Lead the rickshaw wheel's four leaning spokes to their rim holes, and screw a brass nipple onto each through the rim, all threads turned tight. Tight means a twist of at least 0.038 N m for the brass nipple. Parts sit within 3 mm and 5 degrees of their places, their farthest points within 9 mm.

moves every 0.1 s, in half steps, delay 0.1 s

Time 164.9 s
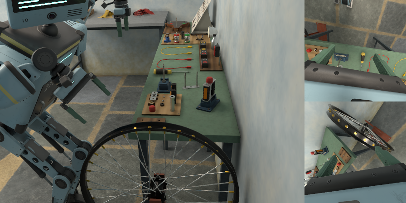C528 R451605453560580504440549437110e357595416 L456587617500600500519500598110e411540679

R500500500
hold
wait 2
R500502500
R503502500
hold
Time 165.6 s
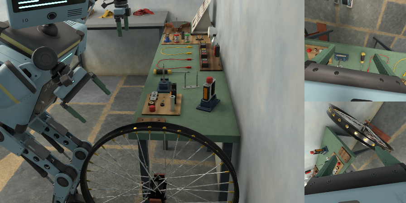C528 R451605453560580504440549437110e358596416 L456587617500600500519500598110e411540679

hold
hold
B501499500
B507496500
B517490500
B528482500
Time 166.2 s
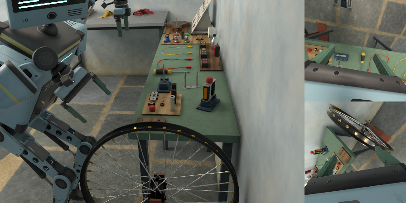C528 R451605453560580504440549437110e359596415 L457587617501600500519500598110e412540678

B539476500
B547471500
B551469500
B552468500
B550469500
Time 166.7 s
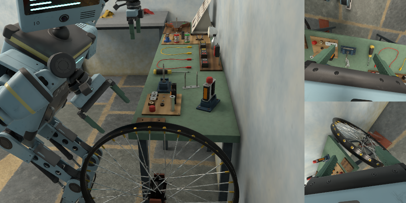C528 R470605436560580504440549437110e378596398 L476587600501600500519500598110e430540662

B545472500
B538477500
B527483499
B515490499
hold
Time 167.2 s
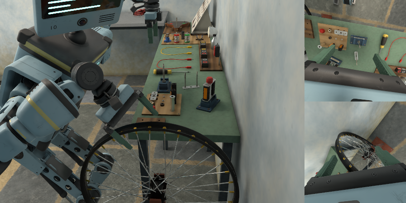C528 R491606417560580504439549437110e397596380 L496587581500600501519499598110e450540644

hold
hold
hold
hold
hold
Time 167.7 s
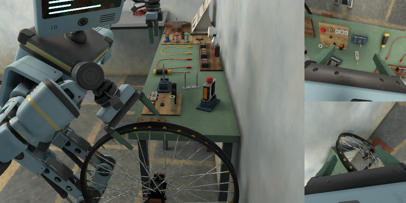C528 R490605417560580504440549437110e398596379 L496587581501600500519500598110e451540643

hold
R504500505494492505460
R512502508486480510460
R523504516475464519460
R530506523465448527460
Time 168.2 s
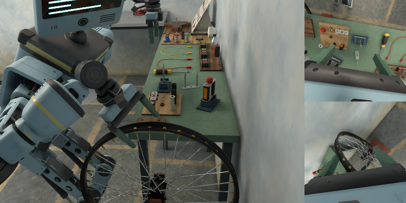C528 R492605418557582504442543431093e403598380 L496587581501600500519500598110e451540643

R536506532463434533460e620498527
R538506533466428535460e597462528
R537504531469426534472e582444530
R536504529473424535500e572436533
R537504531479422537500e570434539
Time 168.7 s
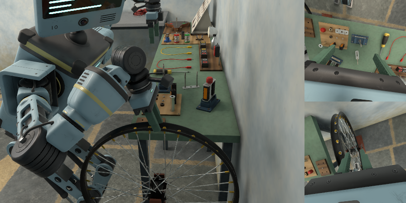C528 R501607425529596501488504401022e431594386 L496587581501600500519499598110e451540643

R537500531487422537500e567432547 Le498496499
R536504532491422538500e564430554
R536502532495422538500e563434563
R537500531503422538500e565436574
R536500529507422539500e564444583
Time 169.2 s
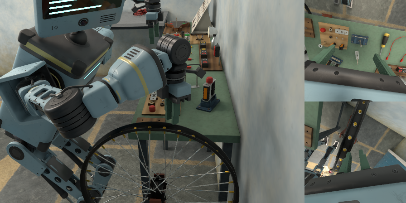C528 R510608433497600496552498415022e450576400 L496587581500600500519499598110e451540643

R534502528513422538500e561454591
R531506526518422534500e555470589
R517518517523422526500e534480563
R500530507526426518500e512488528
R493530500522442510500e498496503
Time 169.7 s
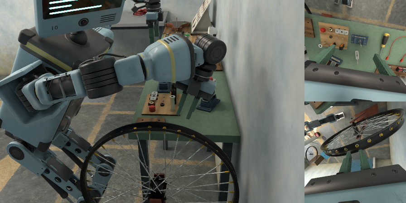C528 R519609441465593492592533479022e464565422 L497587581500600500519500598110e451540643

R491522499514462505500e496498495
R496512499507482500500e496496495
R500504500503494499500
hold
hold
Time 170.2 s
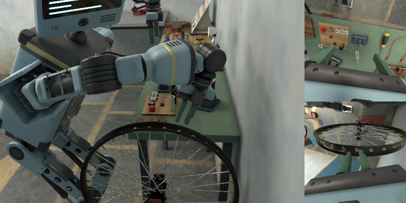C528 R517614441463592491592538513022e464564422 L496587581500600500519500598110e451540643

hold
hold
R497500501
hold
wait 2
R500500500500500500478
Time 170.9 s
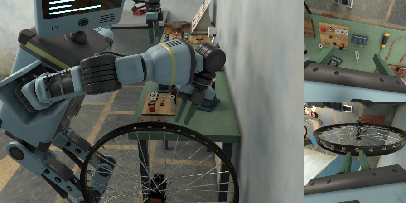C528 R517614441463592491592538512022e464564422 L496587581500600500519500598110e451540643

hold
hold
hold
R498504499
R496514495
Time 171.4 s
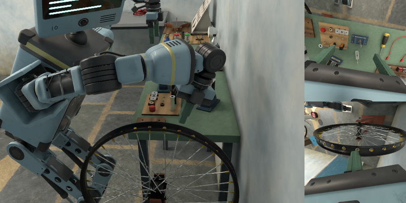C528 R517614441463592491592538512000e464564422 L496587581500600500519500598110e451540643

R496522492500502500500
R494524491
R492524494
R491526496
R494520498491524499500
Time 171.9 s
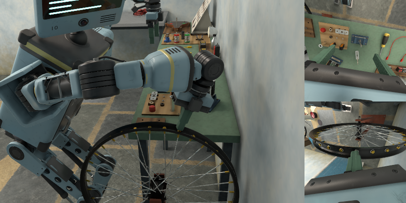C528 R515620439463592491592538512000e463566419 L496587581500600500519500598110e451540643

R496510499473564496500
R496512499460594494500e500486507
R497512498457604492500e499480509
R496512495457606492500e497482508
R498512496459604493500e499486509
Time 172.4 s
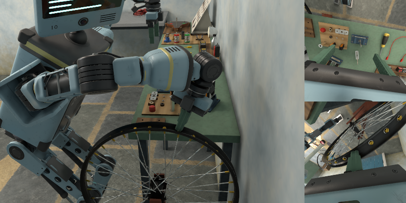C528 R515621439464593492577525441000e462563420 L496587581501600500519500598110e451540643

R499514497457604495500e501486513
R499514497456606494500
R499514497454606493500
R501514496454606493500
R501514496457604492500
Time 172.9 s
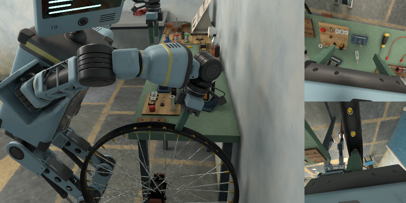C528 R515621440463593492494488401000e462558423 L496587581501600500519500598110e451540643

R498512492459600493500e500484517
R499514494460596494500e500492510
R499514497460596494500e502500504
R499514497459596493500e501504498
R501514498459596493500e503504499
